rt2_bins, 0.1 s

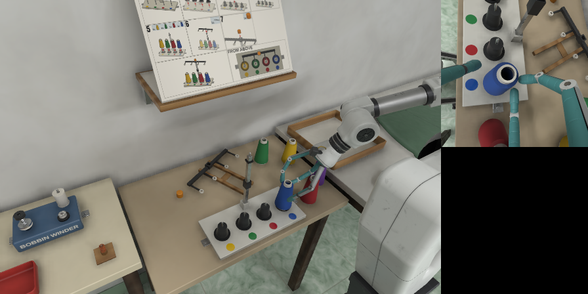R 408 -113 100, 30 49 -82, 87 -50 2, 50, tips 0 -66 198, 12 7 199, -12 7 199. Camera -61 409 787, 68 -38 -63, -48 -88 2

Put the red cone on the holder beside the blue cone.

0 128 128 128 128 128 128 176 128 128 128 128 128 128 128 128 128
